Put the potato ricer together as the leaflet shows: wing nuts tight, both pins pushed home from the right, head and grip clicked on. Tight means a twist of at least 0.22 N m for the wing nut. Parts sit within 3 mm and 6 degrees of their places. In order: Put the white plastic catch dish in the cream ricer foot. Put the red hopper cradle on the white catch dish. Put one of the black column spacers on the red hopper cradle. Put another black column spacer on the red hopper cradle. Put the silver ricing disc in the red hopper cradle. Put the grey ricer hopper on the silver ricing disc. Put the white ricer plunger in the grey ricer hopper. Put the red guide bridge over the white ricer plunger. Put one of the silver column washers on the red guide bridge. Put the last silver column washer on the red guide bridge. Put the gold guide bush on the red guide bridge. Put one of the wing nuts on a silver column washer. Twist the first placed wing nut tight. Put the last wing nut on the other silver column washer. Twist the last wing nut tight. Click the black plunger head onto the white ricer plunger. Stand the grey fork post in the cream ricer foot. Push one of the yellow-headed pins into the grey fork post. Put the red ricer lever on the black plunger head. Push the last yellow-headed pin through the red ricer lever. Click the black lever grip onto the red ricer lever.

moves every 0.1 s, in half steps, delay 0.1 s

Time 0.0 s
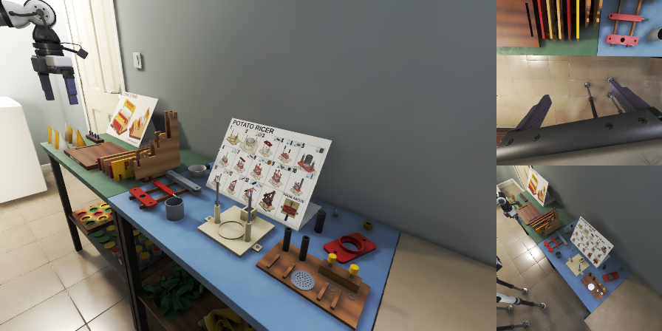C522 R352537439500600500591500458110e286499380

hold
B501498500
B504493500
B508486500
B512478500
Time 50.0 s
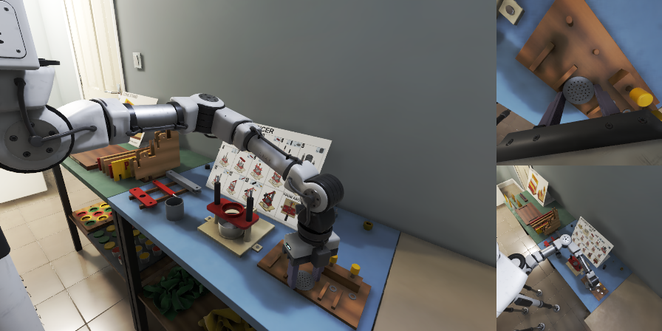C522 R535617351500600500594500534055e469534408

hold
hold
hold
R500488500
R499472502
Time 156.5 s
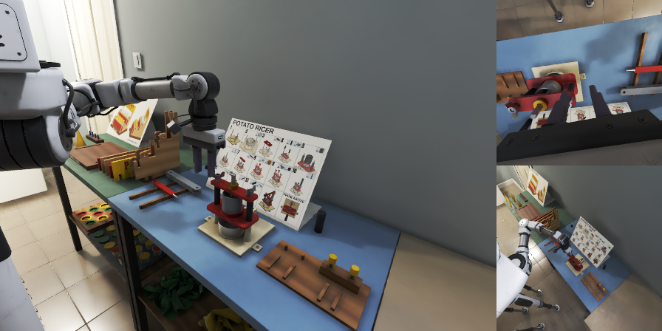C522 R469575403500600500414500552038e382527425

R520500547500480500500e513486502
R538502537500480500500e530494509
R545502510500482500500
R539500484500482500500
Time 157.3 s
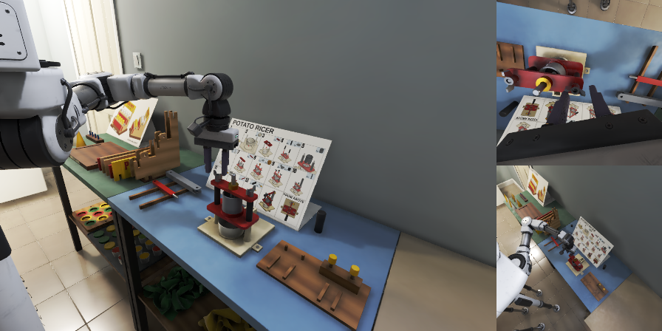C522 R477575402500600500404500527038e391524427

R458500477500482500500
R457502501497482500500
R467502528497482500500
R482500546500482500500
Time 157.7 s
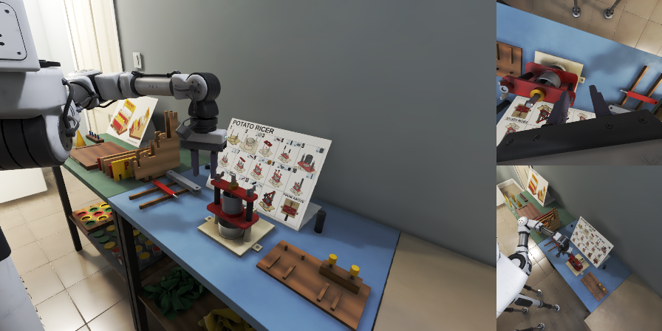C522 R469575399500600500401500514038e384523425

R505500551500480500500
R524500545500480500500e516494504
R539502521502482501500e536486511
R542500496502482501500
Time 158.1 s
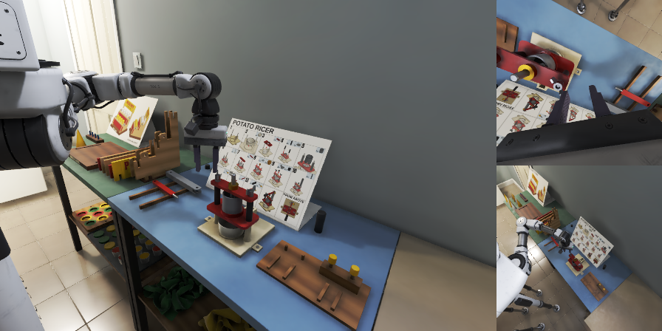C522 R471575408500600499400500501038e382524425

R538500468500480500500
R525500449500480500500
R503502441500482500500
R484500444500482500500e498488499
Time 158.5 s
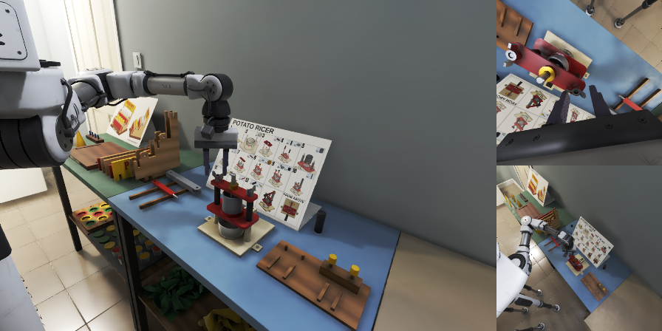C522 R477575399500600500401500485038e392521427

R467500467500482500500
R459500492500482500500
R460500518498482499500
R468500538498482499500
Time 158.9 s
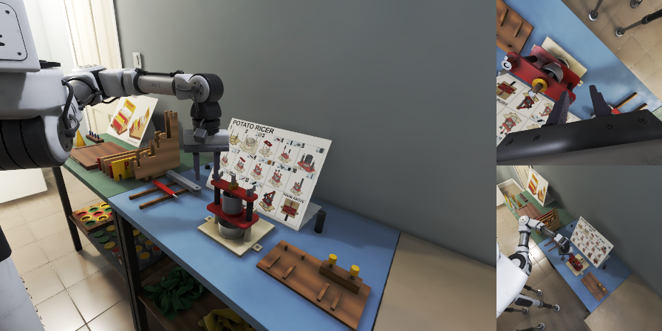C522 R470575396501600500404501472038e384521425

R488502551499480502500
R508502550500480503500
R531500529502482501500e527486507
R544500507501482498500
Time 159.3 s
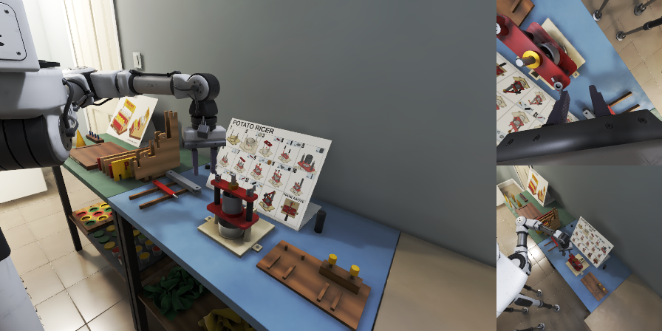C522 R470575405500600499408500460038e381522424

R548500481501480498500
R541500460500480500500
R524500446500482500500
R504500444500482500500
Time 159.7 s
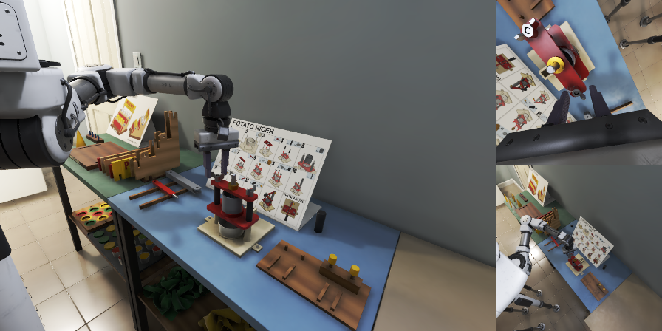C522 R479576398500600500416500446038e393519427

R478500459500482500500e490490497
R461500479500482500500e464490491
R454500506498482499500e446498486
R457502528498482499500e440506484
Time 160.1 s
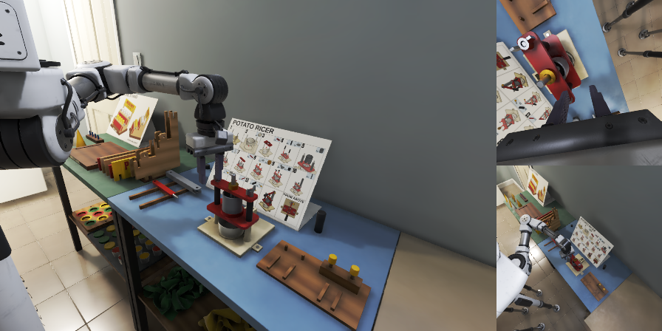C522 R473575393500600500423500436038e388517426

R473502545500480500500e455504487
R493502547499480502500e480500493
R520500537499482502500
R540500519502482501500
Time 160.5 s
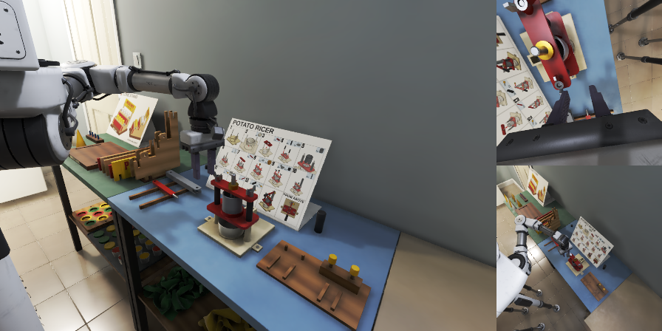C522 R471576402500600499433499426037e383518424

R552500496503480500500
R551502480501482498500
R530512489500490500500
R504522508
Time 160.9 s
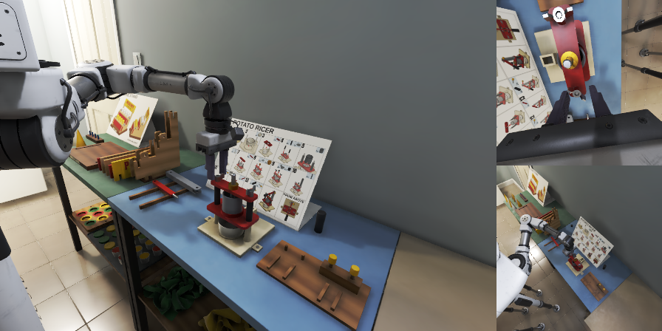C522 R480577400500600500442500418038e393517427

R493516513
R495506506
hold
R500500500500500500462
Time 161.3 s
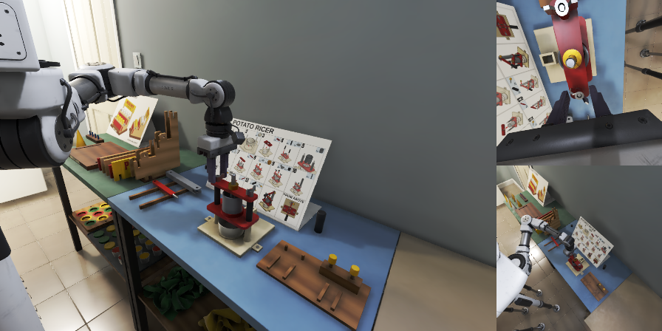C522 R479579402500600500442500418038e392518427

R500500500
hold
hold
hold
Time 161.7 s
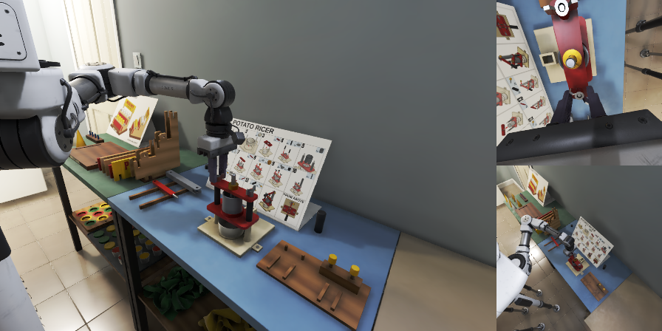C522 R479579402500600500442500418015e392518427

hold
hold
hold
R500500500500546500500e499506502
R500500500500592500500
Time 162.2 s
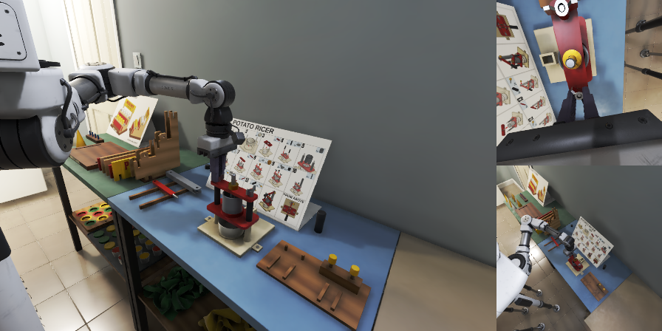C522 R479579402500600500440500420014e392519427

R500500500498612499500e499516502
R500500500498614499500
R500500500500614500500
R500500500500608500500e500518503
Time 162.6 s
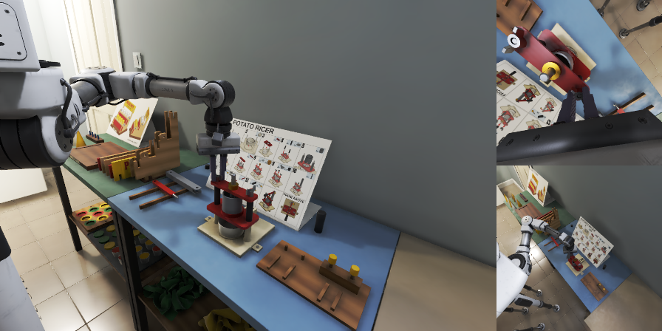C522 R479579402500600500401500488014e392523427

R500500500500570500500
hold
hold
hold
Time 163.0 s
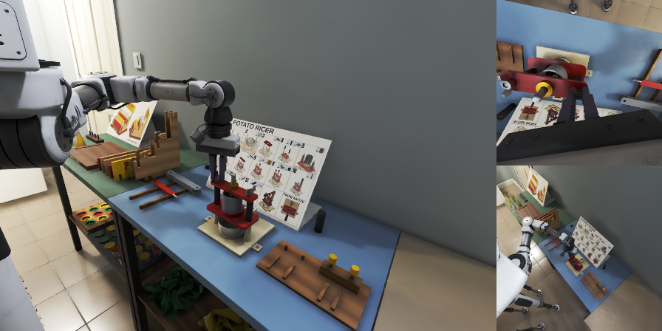C522 R479579402500600500404500527014e392524428

R500500500500504500514
hold
hold
hold
hold
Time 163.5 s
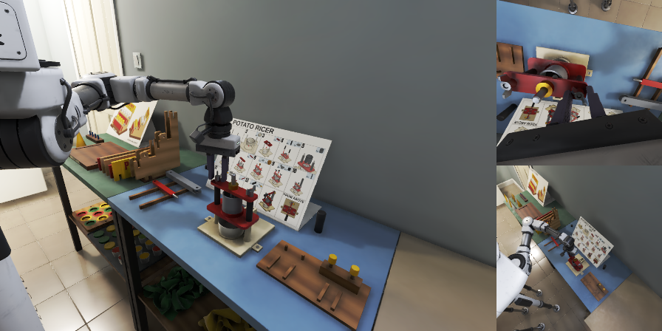C522 R479579402500600500404500529028e392524428

hold
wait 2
R500486500
R500472500500496500500
R499458504500482500500
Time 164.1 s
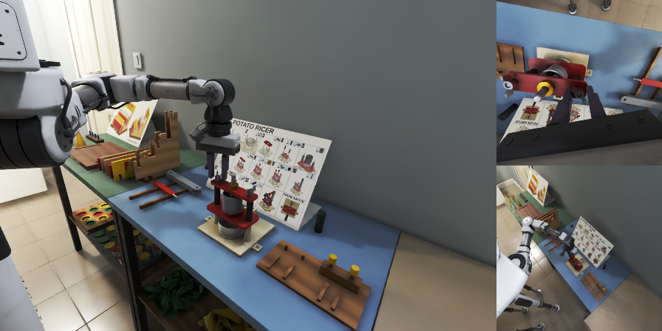C522 R479576402500600500404500528028e392523427

R497452515500466500510
R490462535500450500500e481472492
R485478556500440500500e471474489
R483490572500436500500e468486489
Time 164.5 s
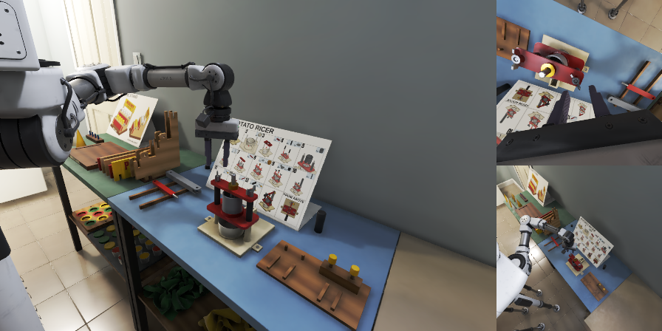C522 R477569407500600500400500501038e391519427

R484496577500434500500e470492491
R483502579500434500500e473490490
R481504578500434500500
R481506578500434500500
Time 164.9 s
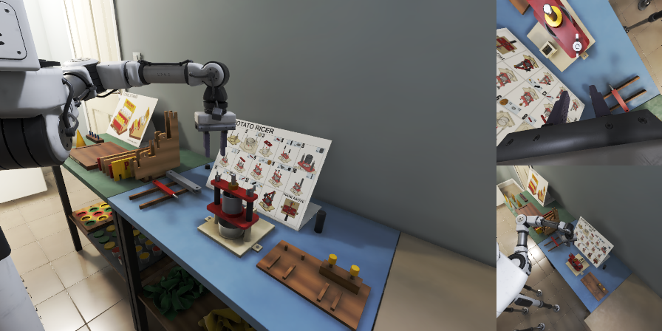C522 R474568423500600499411500454038e384516424

R481508578502434501500
R481510578502436501500e491496496
R482512576502436501500e497494498
R483514574500436500500e498498499
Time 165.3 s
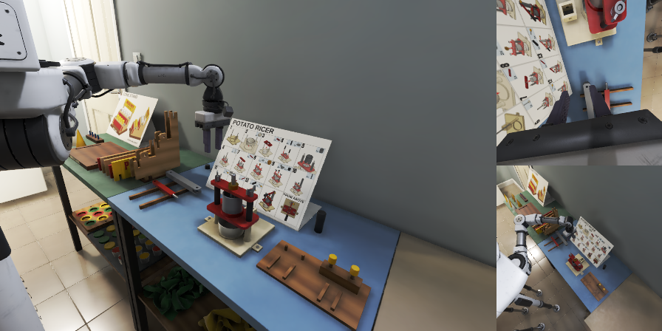C522 R469571442499600500448499415038e381516423

R483514574501434498500
R482514573503434500500
R482516573502436501500e508502503
R485518573500436500500e514500505
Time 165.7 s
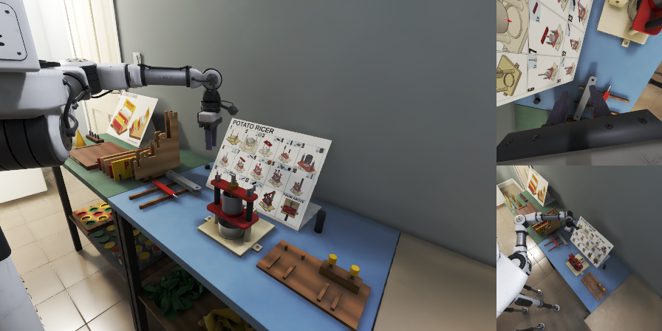C522 R465574457500600500493500400038e382517424

R485520573500434500500
R483522572502434501500
R483522572502436501500
R484524570501436498500e523508509
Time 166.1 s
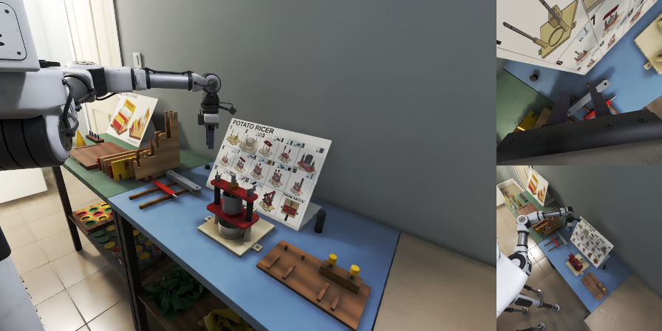C522 R462578473499600499540500408038e385519425

R484528570501434498500
R484530570502434501500
R485534568502436501500
R482536569502436501500
